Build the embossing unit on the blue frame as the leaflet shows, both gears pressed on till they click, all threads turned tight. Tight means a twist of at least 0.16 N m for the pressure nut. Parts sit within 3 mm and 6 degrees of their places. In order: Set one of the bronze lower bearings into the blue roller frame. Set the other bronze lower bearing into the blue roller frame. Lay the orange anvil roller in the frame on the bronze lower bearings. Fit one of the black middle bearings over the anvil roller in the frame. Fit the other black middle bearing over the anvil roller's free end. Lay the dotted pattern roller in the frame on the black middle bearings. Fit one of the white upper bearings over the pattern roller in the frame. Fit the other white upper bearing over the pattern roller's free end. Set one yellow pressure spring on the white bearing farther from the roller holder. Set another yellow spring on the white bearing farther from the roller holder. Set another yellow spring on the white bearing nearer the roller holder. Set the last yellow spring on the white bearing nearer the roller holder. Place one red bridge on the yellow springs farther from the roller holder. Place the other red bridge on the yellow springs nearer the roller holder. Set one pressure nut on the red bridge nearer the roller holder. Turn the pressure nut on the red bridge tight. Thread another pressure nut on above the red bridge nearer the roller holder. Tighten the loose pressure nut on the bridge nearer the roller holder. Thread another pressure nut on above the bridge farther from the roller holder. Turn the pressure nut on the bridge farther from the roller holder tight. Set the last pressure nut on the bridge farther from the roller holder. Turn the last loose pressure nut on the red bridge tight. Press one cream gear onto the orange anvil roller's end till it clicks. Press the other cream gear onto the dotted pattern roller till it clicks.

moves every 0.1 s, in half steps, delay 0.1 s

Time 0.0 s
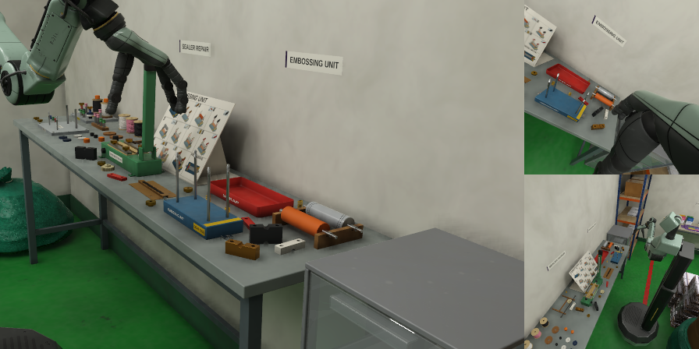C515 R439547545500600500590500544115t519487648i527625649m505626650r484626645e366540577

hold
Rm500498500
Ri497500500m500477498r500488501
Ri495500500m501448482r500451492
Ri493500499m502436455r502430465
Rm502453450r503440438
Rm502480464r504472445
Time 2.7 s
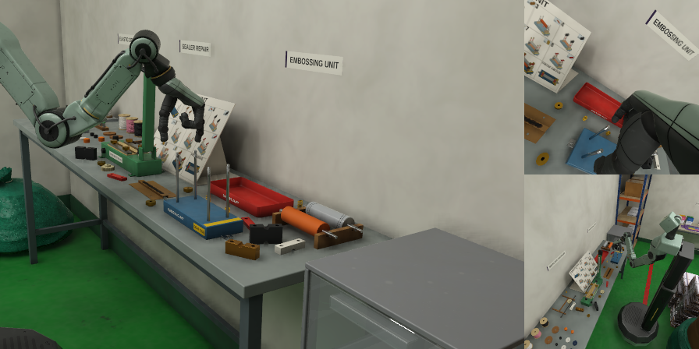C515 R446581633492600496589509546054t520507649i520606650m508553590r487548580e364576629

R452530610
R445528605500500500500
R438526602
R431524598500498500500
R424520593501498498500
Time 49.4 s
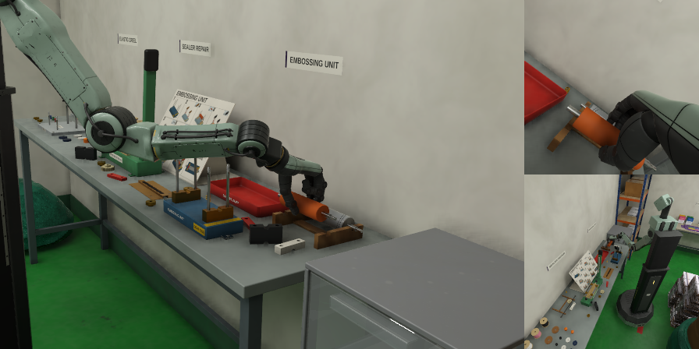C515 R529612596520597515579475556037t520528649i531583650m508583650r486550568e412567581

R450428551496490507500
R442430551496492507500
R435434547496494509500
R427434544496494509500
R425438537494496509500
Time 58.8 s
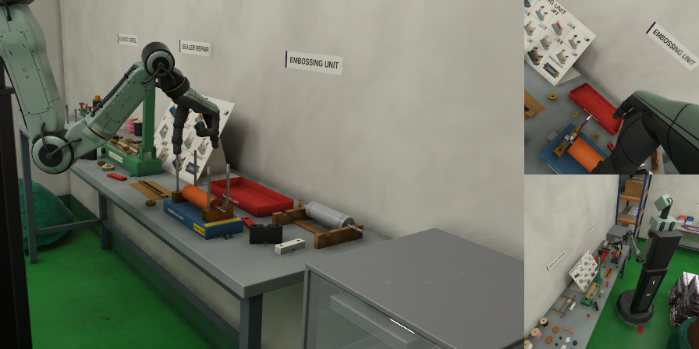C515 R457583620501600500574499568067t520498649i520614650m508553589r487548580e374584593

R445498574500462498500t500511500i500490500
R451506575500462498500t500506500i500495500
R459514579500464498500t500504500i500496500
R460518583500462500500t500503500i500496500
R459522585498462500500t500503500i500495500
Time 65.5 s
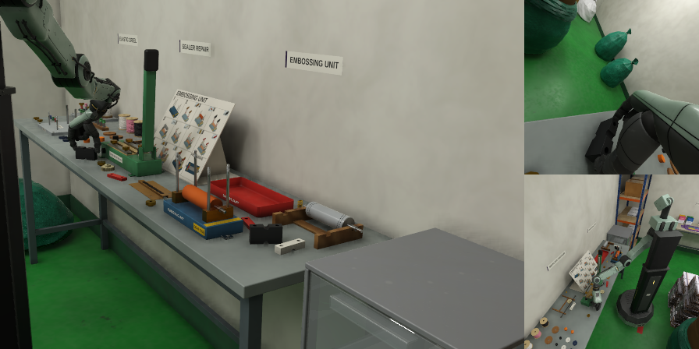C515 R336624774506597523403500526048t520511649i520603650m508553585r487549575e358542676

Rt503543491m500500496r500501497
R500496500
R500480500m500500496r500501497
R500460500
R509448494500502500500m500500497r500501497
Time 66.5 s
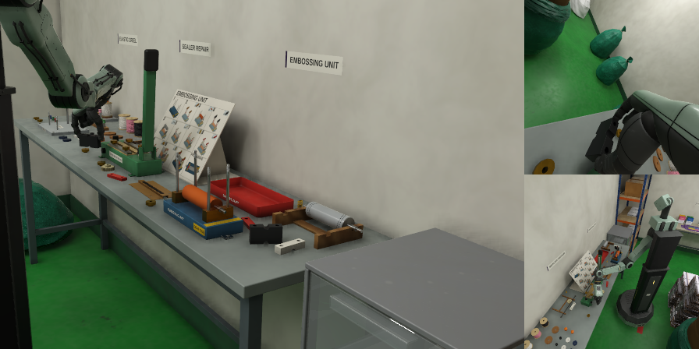C515 R344610767508597524406500533048t520511649i519603650m508554576r487551568e360556664

R539484441502514498500
R539482435504514499500
R538478428504514499500
R537476422504516499500
R532472417505516497500
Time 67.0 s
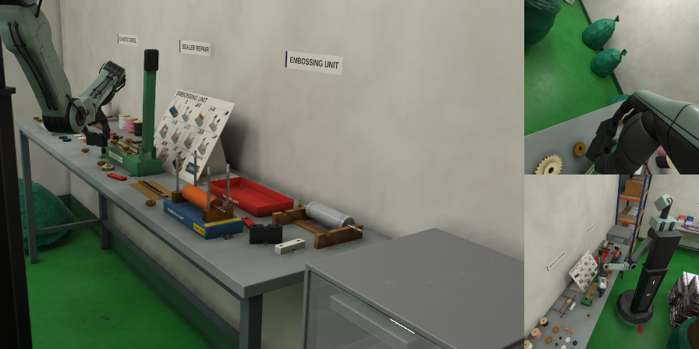C515 R354604749513595527411499545048t520511649i519603650m508554576r487551568e362571645

R531468415505516497500
R535470415502518498500
R544476417498520500500
R561486423494524501500
R574496430489528502500
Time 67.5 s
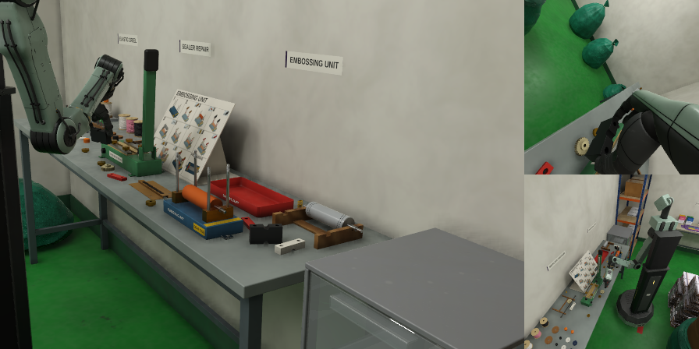C515 R365596726518595527420498560048t520511649i519603650m508554576r487551568e361581624

R580500433485530503500
R582500434485532503500
R581502429487534503500
R577500427487536503500
R574496424489536504500
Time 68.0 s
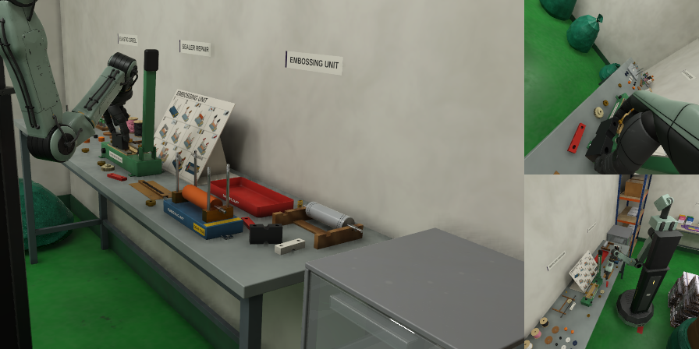C515 R387596706520597510442503581048t520511649i519603650m508554576r487551568e364583614

R575492426494534501500
R575490426496534499500
R576488424498536498500
R574484422501536496500
R572480423501536496500
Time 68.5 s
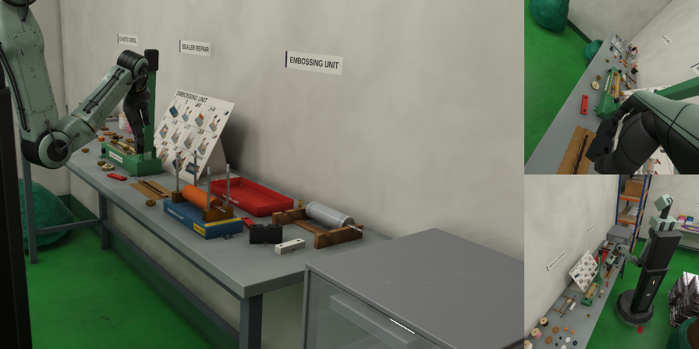C515 R407593685521598501472505596048t520511649i519603650m508554576r487551568e364585605

R574476430501536496500
R581472438501534494500
R584468440501534494500
R584466440501534494500
R581464438502534492500
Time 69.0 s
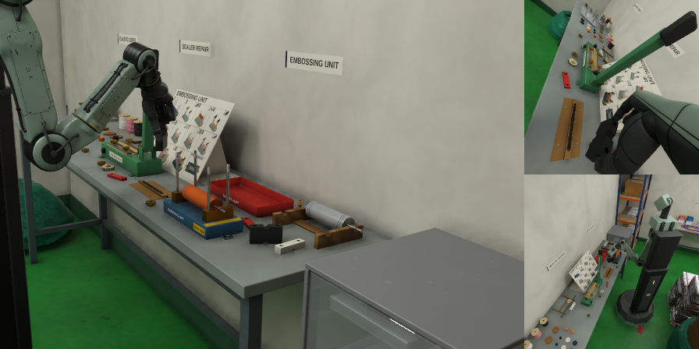C515 R429586666523597496504503600048t520511649i519603650m508554576r487551568e365585601

R578462433502534492500
R575462428502534492500
R569464425504534493500
R566466422504532493500
R563468417502532492500
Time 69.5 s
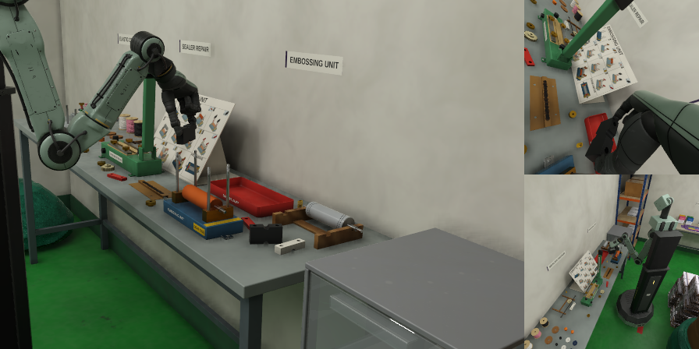C515 R449576646527596492535498594048t520511649i519603650m508554576r487551568e373584600

R562478413499534496500
R560488413500534500500
R557496408500534502500
R555502403499532504500
R550504400499532506500
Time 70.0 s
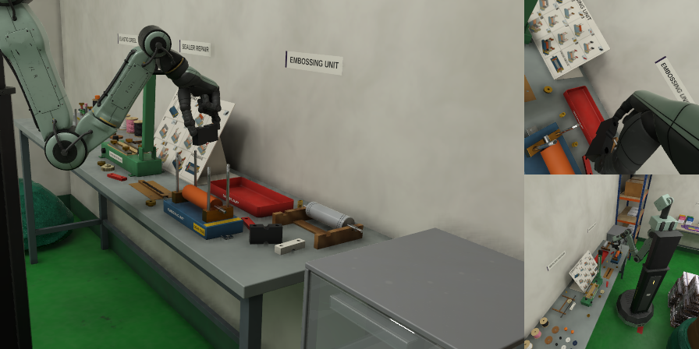C515 R464572622524596485562496578048t520511649i519603650m508554576r487551568e380582596

R544504399499532506500
R537506406499530504500
R530510416499526504500
R519516439500518502500
R511520466498510502500
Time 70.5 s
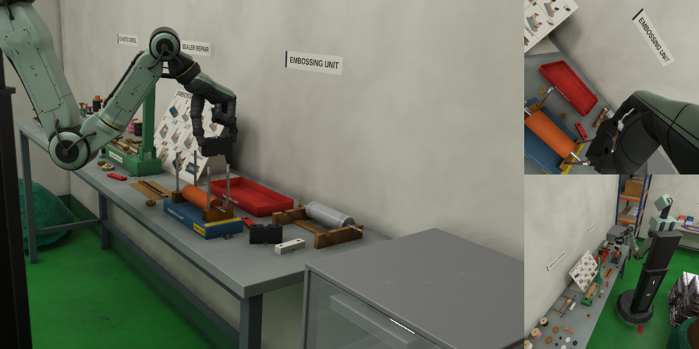C515 R474574597514597481581500559048t519511649i519603650m508554576r487551568e386581590

R505516485498504500500
hold
R500502500
hold
hold
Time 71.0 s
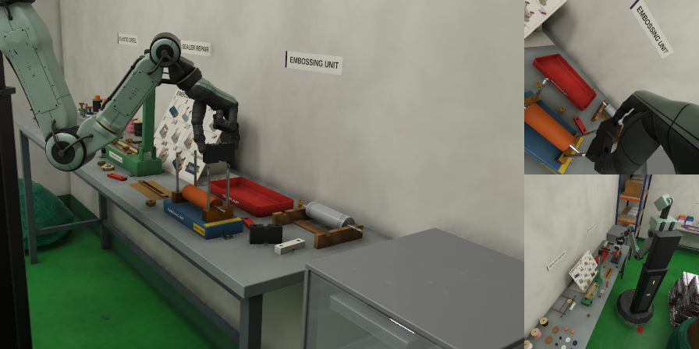C515 R474577594514597480583500556048t520511649i519603650m508554576r487551568e385581589

R500502500
R500508500500502500500
R500510498
R500510498
R500510500500500502500
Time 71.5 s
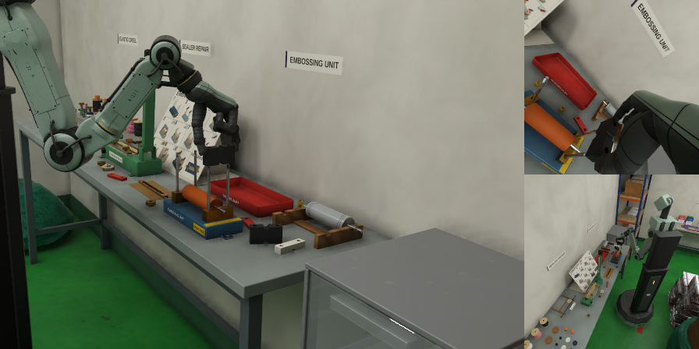C515 R475578594514597480583500556048t520511649i519603650m508554576r487551568e383581589

R500510500
R500510500
R500510500
R500510500
R498510500
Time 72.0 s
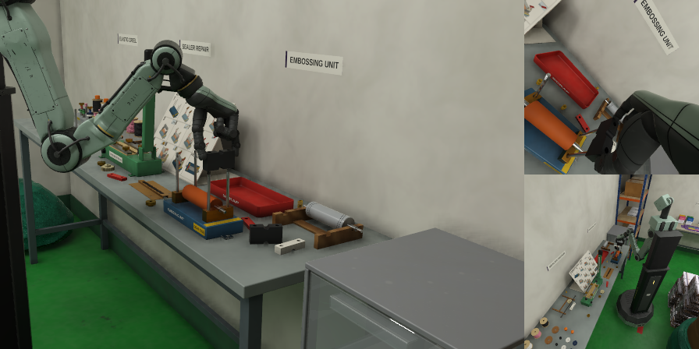C515 R475581594513597480583501556048t520511649i519603650m508554576r487551568e382582589

R498510500
R500510500
R500510500
R500512500
R500512500
